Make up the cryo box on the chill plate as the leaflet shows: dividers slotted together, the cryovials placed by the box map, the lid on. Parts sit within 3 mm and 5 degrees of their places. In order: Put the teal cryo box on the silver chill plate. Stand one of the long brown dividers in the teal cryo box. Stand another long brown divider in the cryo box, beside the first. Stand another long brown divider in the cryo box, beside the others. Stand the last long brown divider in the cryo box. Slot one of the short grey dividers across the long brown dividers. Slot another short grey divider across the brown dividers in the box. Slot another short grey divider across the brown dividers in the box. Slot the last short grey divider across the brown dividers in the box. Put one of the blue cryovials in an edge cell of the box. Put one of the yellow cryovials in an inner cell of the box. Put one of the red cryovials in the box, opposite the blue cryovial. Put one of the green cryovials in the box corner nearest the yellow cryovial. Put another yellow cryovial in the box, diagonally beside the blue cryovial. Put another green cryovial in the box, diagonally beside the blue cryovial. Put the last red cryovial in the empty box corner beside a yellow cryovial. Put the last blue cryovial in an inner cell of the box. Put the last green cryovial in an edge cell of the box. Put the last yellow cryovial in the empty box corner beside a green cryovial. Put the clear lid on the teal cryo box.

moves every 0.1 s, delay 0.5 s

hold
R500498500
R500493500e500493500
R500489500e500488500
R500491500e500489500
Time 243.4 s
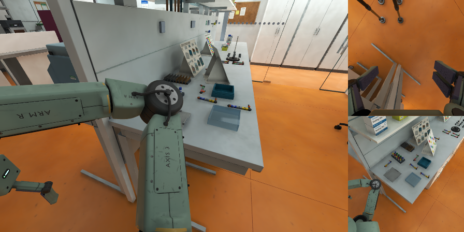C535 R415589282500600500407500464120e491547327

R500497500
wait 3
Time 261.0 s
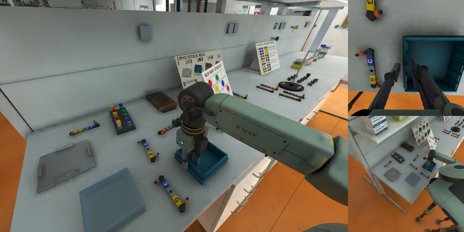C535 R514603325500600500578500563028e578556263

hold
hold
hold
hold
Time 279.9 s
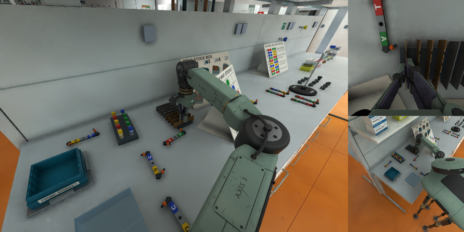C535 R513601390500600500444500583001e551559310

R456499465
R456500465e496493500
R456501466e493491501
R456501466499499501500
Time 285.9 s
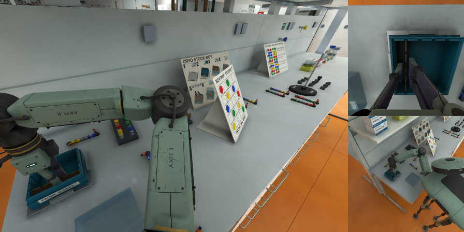C535 R409603309500600501443500582013e497551328

R535482531
R540491534
R542497536
R541500535
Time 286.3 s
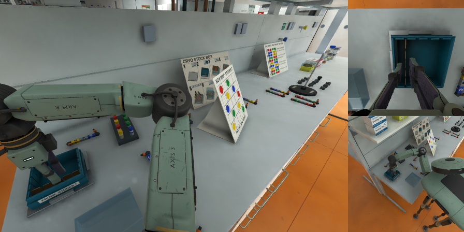C535 R412595312499600500443500582016e500548327

R541501535
R541501536
R541500536e529504489
R540500535501501499500e527493484
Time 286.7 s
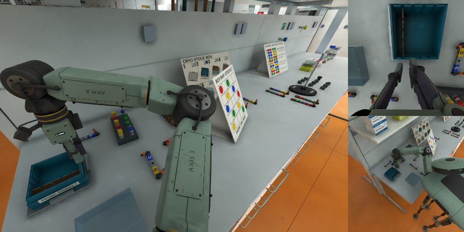C535 R428589325499600499443500582016e516551325

R542500536e526494484
R540500535e521502489
R540500535
R540501535
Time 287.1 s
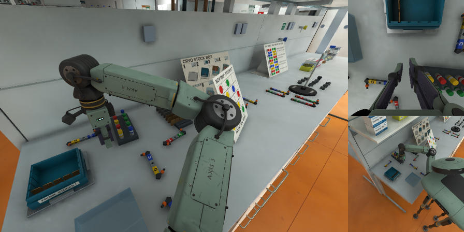C535 R446590341499600499443500582016e530555321

R540500535e512494489
R541500535e510491489
R542499536e507495493
R541501536
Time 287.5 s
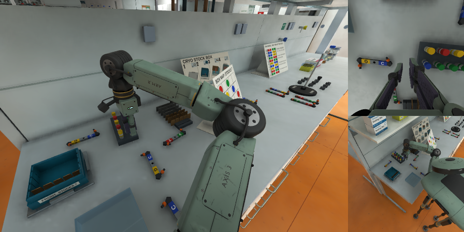C535 R464590356499600500443500582016e540555316

R540501535
R540500535
R540501536501501499500
R540503536
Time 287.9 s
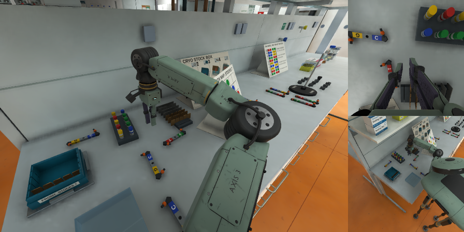C535 R482590371499600499443500582016e545554312

R531506528
R522509520
R511509511
R503507504
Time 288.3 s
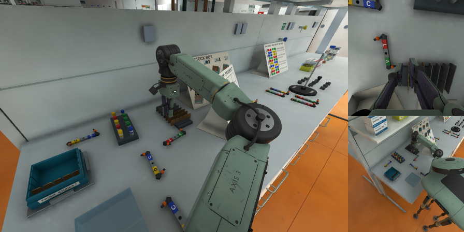C535 R499590387499600499444500583016e545555313

hold
hold
hold
R500510501
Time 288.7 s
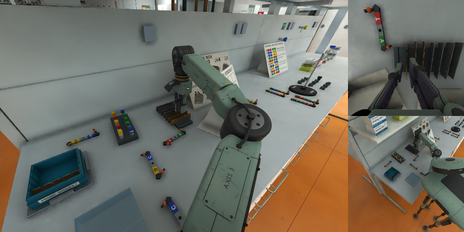C535 R510593396500600499444500583016e542557315

R500519501
R500521501
R500518500
R500515500
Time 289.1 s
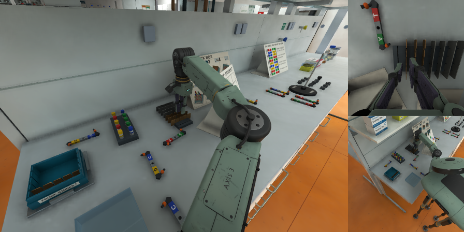C535 R510594396500600500444500583016e543558315

R500512500
R500506500
R500502500
hold
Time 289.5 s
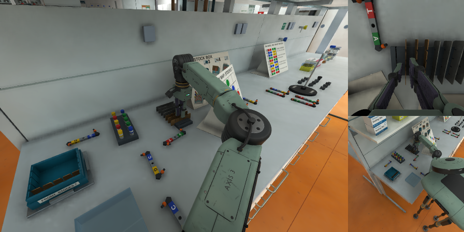C535 R510602396500600500444500583016e545562315

R500500500500500501484
hold
hold
hold
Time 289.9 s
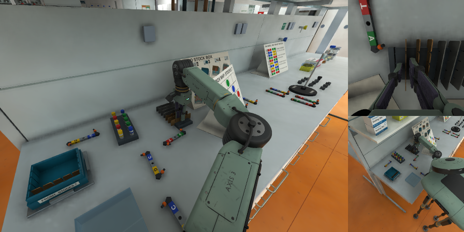C535 R510605396500600500444500583016e546563315

hold
hold
hold
hold
hold
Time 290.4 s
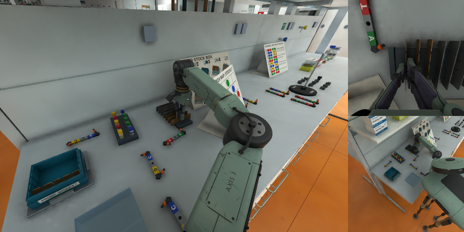C535 R510605396499600500444500583002e546564315

hold
R500488500500500499500
R498475499
R489465492
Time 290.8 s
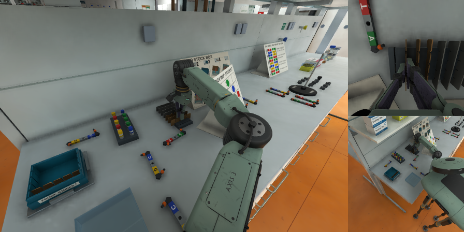C535 R510605396499600500444500583001e546564315

R480464484
R468472475
R461486469
R457495466
R457499465
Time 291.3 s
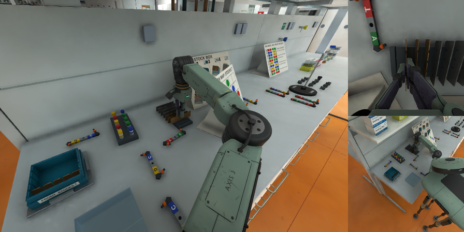C535 R509598396500600500444500583001e544559315

R457500466
R456501466
R455501465499499501500
R456500466
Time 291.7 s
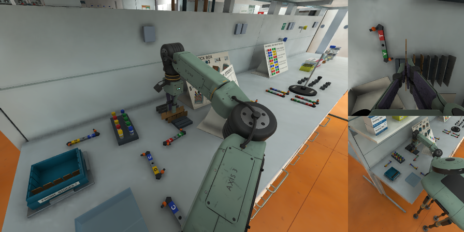C535 R495588384501600501444500583001e544554313

R456500465
R455501465
R455500465
R456500466
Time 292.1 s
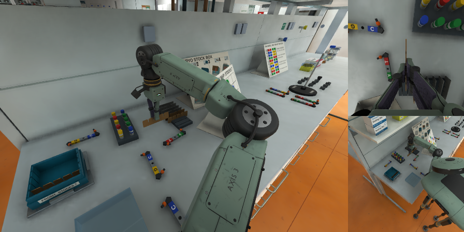C535 R476588370501600501444500583001e542552314

R457500467
R455500465
R457500466
R456500465e465498511
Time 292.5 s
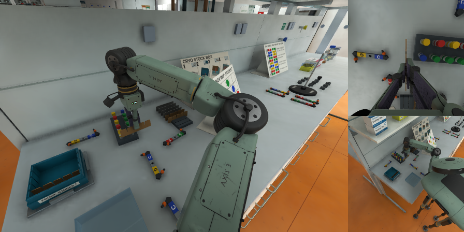C535 R457589355501600500443500582001e534549317

R456500466e462505514
R456500466500499500500
R456501466
R458502467
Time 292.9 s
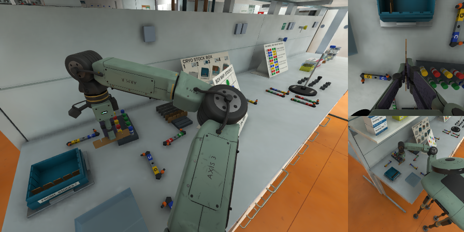C535 R438588340501600500443500582001e522545321

R465505473e465505505
R476507481e474515508
R488507491499500501500e487513506
R496505497e497506503
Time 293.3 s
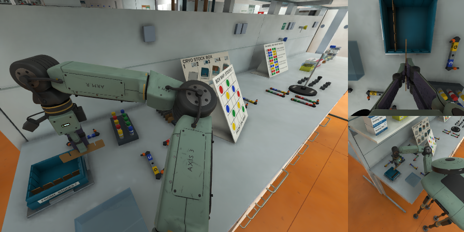C535 R419589325501600500443500582001e505544325

hold
hold
hold
R501502500
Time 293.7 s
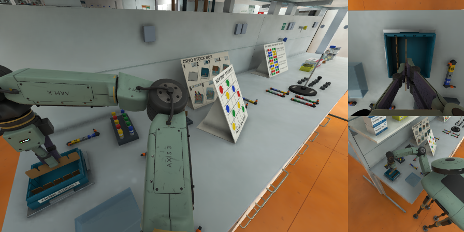C535 R406591315501600500443500582001e493547327

R501504500
R501505500
R501505500
R500505500
R500505500
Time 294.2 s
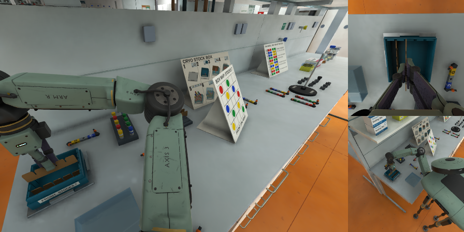C535 R406592315500600500443500582001e493548327

R500506500
R500506500
R500505500
R500505500
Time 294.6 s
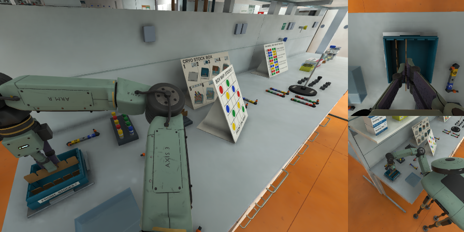C535 R406594315500600500443500582001e494549328

R500506500
R500506500
R500505500
R500505500
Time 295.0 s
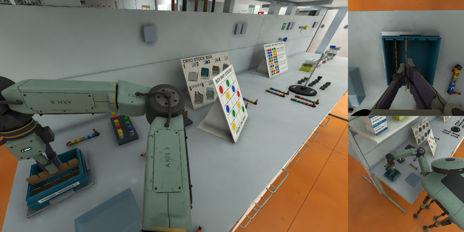C535 R406596315500600500443500582001e494550328

R500505500
R500506500
R500506500
R500505500
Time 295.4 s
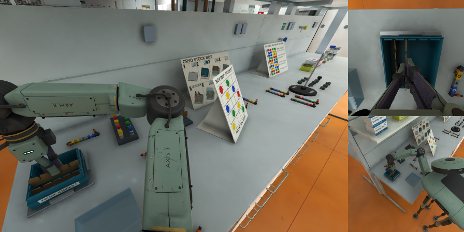C535 R406599315500600500443500582001e494551328

R500505500
R500505500
R500505500
hold
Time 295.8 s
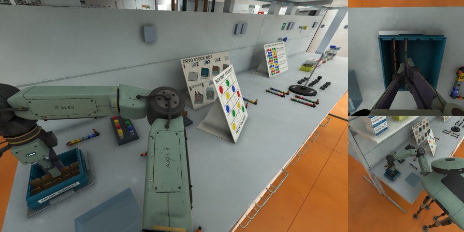C535 R406601315500600500443500582001e494552329

hold
R500501500500499500510
R500501500500499500507
hold
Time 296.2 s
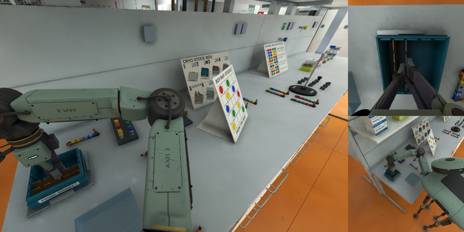C535 R406603315500600500443500582001e494553329

R500500500
R500498500501500500503
R501485501
R504472504
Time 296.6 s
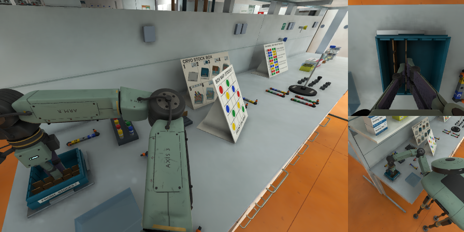C535 R406603315500600500442500582008e495553329

R516469514
R529474525
R537484532
R540492535
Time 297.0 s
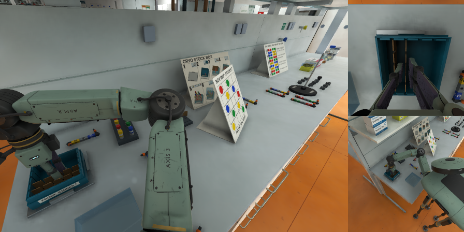C535 R406603315500600500442500581015e495552329

R541498536500501499500
R541500536
R542500536
R541500536
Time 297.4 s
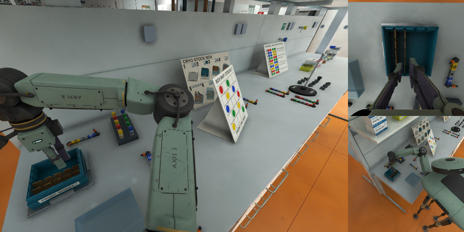C535 R415591322499600501442499581016e505550327

R542500537e530501489
R541500536e527493486
R542499536e524496487
R542500536e520503491
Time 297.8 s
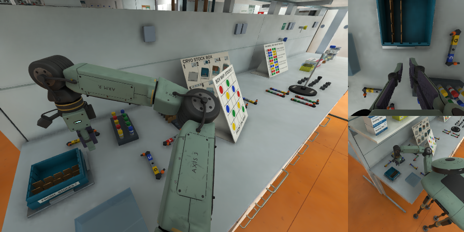C535 R432590337500600500443500582016e520553325

R541501536
R541500536
R542500537
R542500537
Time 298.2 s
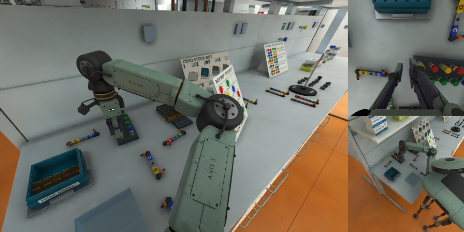C535 R450590353500600500443500582016e532553320

R541500536e505496495
R541500536e503490494
R541500536501501500500e499493498
R542501537
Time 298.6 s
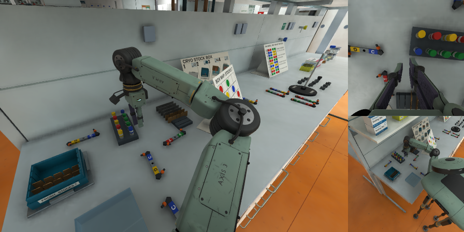C535 R468589369500600500443500582016e538556318

R540504536
R538508534
R527515525
R516520516
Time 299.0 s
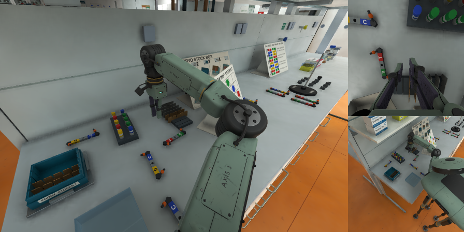C535 R487589384500600500443500582016e540554316

R507516508
R501508502
hold
hold
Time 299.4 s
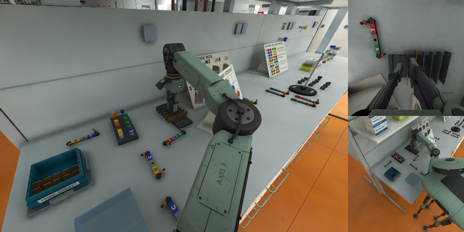C535 R503592399499600499443500582016e537556319

hold
R500509501
R499518502500501499500
R500520502
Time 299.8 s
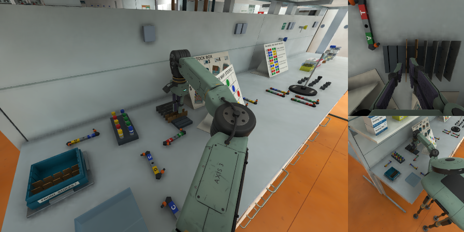C535 R506597401500600500443500582016e537559319

R500514500
R500508499
hold
hold
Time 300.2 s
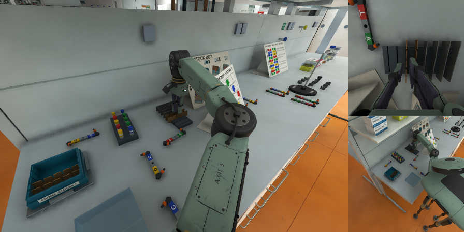C535 R506600402500600500443500582016e538560320

R500499500500500501484
hold
R500500500500500500500
hold
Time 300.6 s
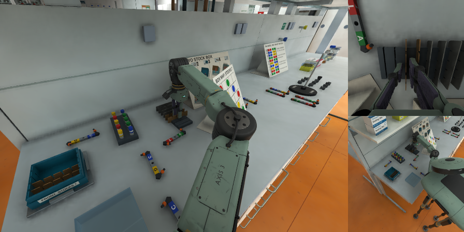C535 R506605402501600500444500583016e539562320

hold
hold
hold
hold
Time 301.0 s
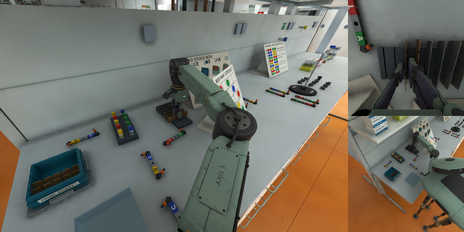C535 R506605402500600500444500583005e539562319

hold
hold
R500488501
R498475499
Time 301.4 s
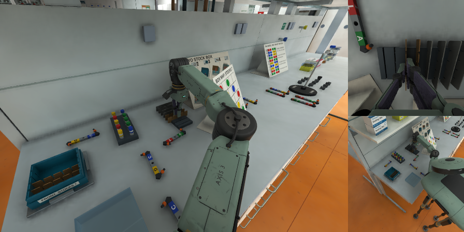C535 R506605402500600500444500583001e539562319

R490465492
R480465483
R468474475
R461486469
R458495466
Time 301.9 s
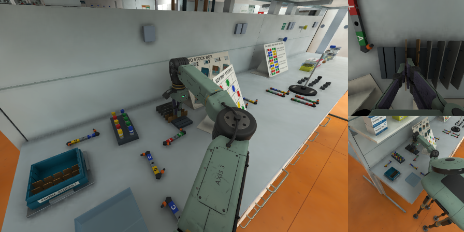C535 R506601402500600500444500583001e537560319

R457499465499499501500
R456500465
R455500465
R456501465
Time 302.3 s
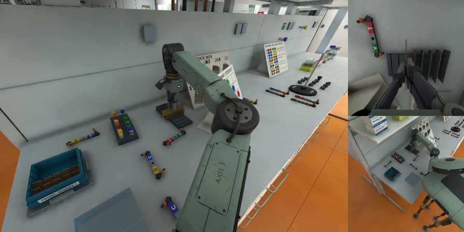C535 R495589394501600501444500583001e538553317

R456501465
R456500465
R456500466
R456500466
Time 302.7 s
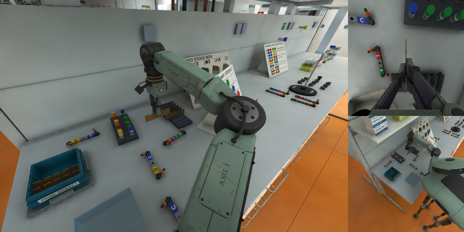C535 R477588379500600501443499582001e537551316

R455500465
R456500465
R457500465
R457500466499499500500
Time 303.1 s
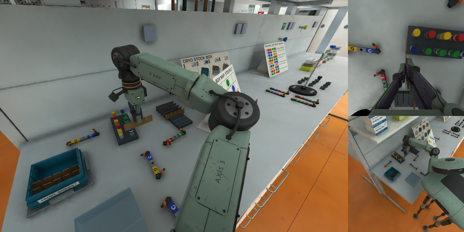C535 R458588364500600501443499582001e532549318

R457500466
R457500466e466500509
R456500464e463507511
R457501466
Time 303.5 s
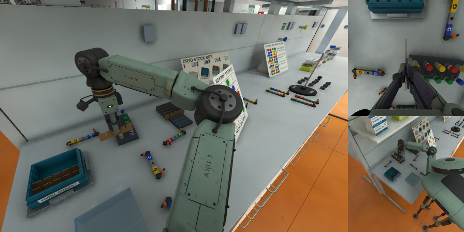C535 R439588349500600501443500582001e521546321

R458502467
R466505473
R476507481
R488507490
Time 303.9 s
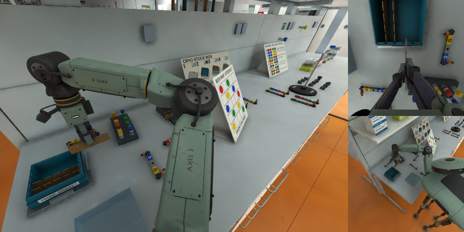C535 R420588334501600500443500582001e506546325

R496505497
R500503500
hold
hold
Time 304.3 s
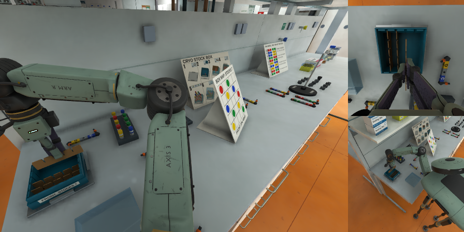C535 R404590321501600500443500582001e492545326

hold
R500501500
R500503500
R500505500
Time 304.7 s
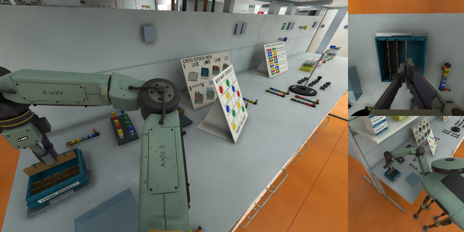C535 R402592320500600500443500582001e491545326

R500505501
R500505501500499501500
R500505500
R500506500
R500506500
